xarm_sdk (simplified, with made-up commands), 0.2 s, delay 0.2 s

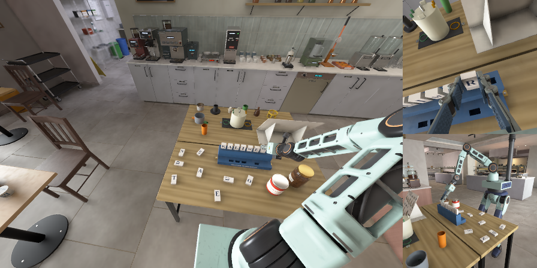R 591 -194 154, 68 4 -73, -2 -100 -7, 31. Base. Camera 1 146 822, 70 9 -71, 13 -99 0
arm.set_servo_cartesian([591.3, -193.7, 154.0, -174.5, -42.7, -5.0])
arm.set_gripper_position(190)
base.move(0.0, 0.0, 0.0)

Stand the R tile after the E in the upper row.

arm.set_servo_cartesian([582.2, -190.9, 140.4, -176.1, -50.4, -3.5])
arm.set_gripper_position(131)
base.move(0.1, -0.2, 0.0)
